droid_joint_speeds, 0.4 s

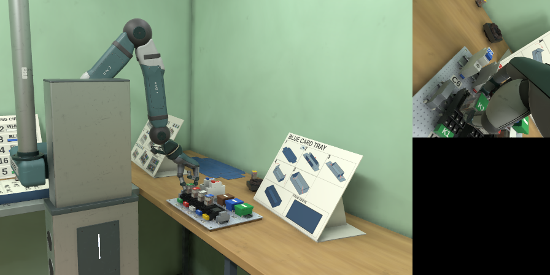R joints 105 32 142 -32 -17, -39 -390 74, -18 1 -98, -3 -100 0, 12, tips 18 28 124, 16 65 125, 7 45 63. Torso joints 679. Base. Camera -1361 367 556, 83 -52 -19, -53 -85 2

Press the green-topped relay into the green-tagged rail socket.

[-0.01, 0.00, 0.00, 0.00, 0.01, 1.00, 0.000, 0.000, 0.000, 0.000, 0.000, 0.000, 0.000, 0.000, 0.000, 0.000, 0.000, 0.000, 0.000]
